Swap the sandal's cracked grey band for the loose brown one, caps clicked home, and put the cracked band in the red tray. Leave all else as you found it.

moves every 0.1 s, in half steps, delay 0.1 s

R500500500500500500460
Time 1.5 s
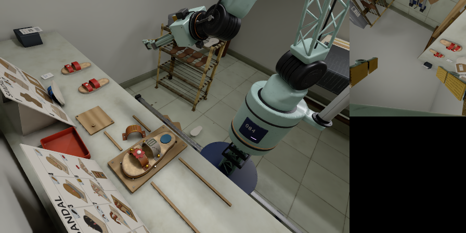C546 R494585457445543572438537431176e587441409

R500508486492508506460
R498518464478520516460
R494528440462534528460
R492534426452546536460
R492538418446554540460
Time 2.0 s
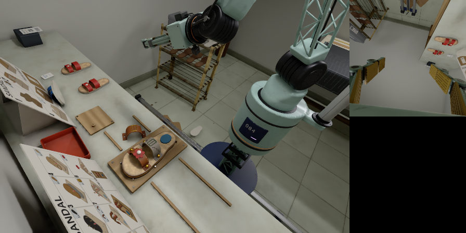C546 R494589449451549572423514438137e586442405

R490542414444556540460
R492542418446558538460
R492540420446560538460
R492540418446562536460
R494538422448564534460
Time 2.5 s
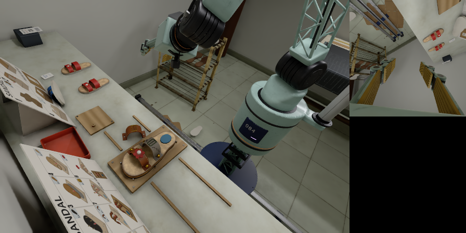C546 R492599427467567567407464490074e582445397

R492538422450564532460
R492538422450566530472
R492538422450570530500
R492538422452572526500
R492538422454574524500
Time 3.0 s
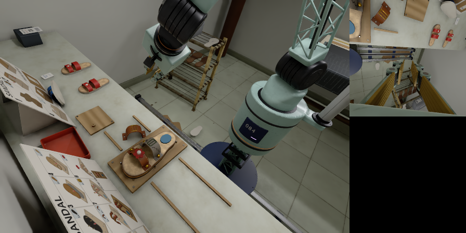C546 R491610405483585549442451564025e576448394

R492536422454574522500
R494536422456576518500
R494538422458578514500
R492538422460580512500
R492538422460580510500
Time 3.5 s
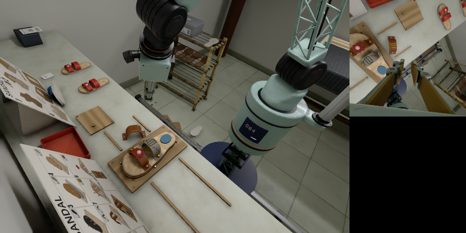C546 R489618387493595529500471596025e571451393

R492536422462580508500
R492536422464580504500
R494530436470568502500
R494522452476552500500
R496514472482530500500
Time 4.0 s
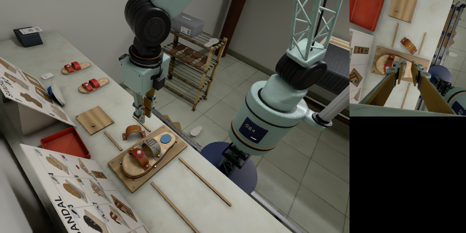C546 R488627368499600506562495579025e564456392

R498504490490514500500
hold
hold
R500500500498498500500
R500500500
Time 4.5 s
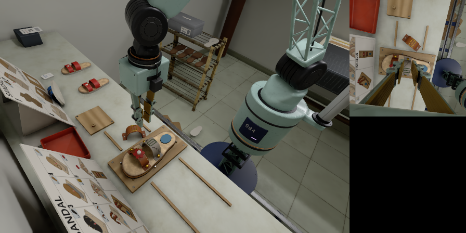C546 R488628366500600501569499572025e562456393

hold
R500516500
R500540500
R500570502
R500590504
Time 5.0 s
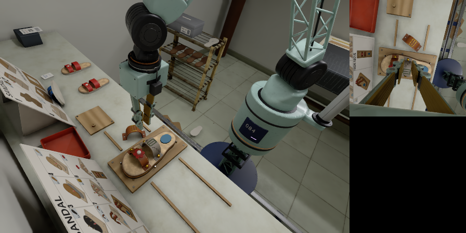C546 R488633366500600500569500573025e560458392

R500596504
R500590502
R502570502498502502500
R500550502
R500536502
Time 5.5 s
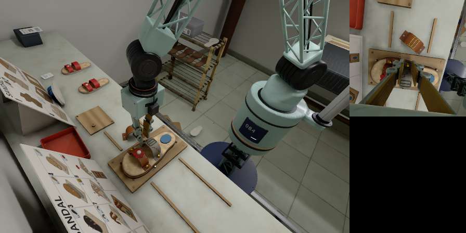C546 R488655367501600500569499572025e546469388

R502532500
R500522500
R500510500
R500506500500500500490
R500506500500500500490
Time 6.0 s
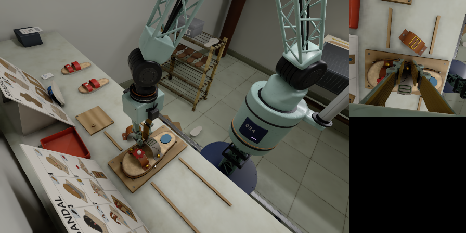C546 R488660367500600500569500572025e543473387

R500506500500500500490
hold
R500504500502500500483
hold
hold
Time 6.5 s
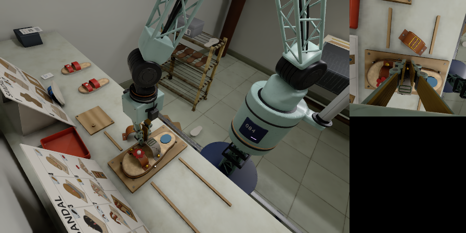C546 R488660367500600500569499572012e543473387

hold
hold
hold
R500508500
R500510500500500500500
R500512502496500496500
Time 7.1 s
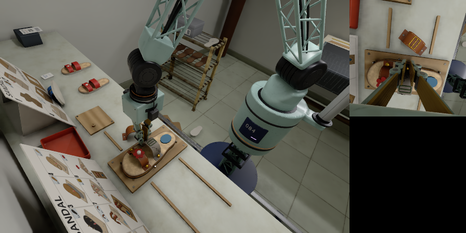C546 R488660367501600500569500572012e542473387

R500512502492500494500
R500512502492500492500
R500512502492500490500
R498512502492500490500
R500510502490500490500
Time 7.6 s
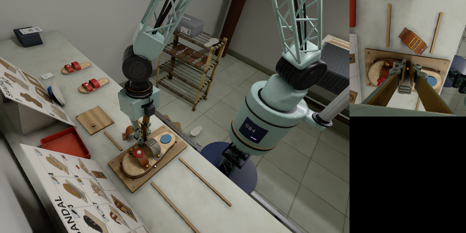C546 R487660367508599492569500572012e539475391

R500510502492500492500
R500512502492500492500
R500512502492500490500
R500512502492500492500
hold
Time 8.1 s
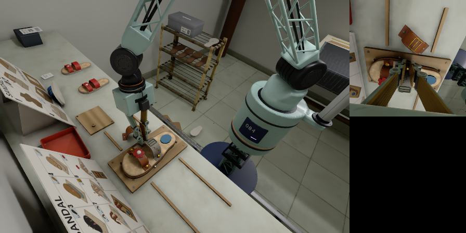C546 R487660367518597483569500572012e534479396

R502508500502502502500
R504502498512500512500
R504496498520500518500
R506490496526500524500
R504486496526500524500
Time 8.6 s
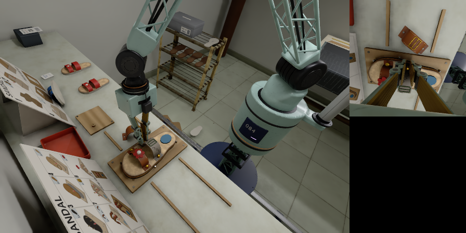C546 R487660367508599492569501572012e539475392

R502486496518500518500
R498494498510500508500
hold
hold
R510488512
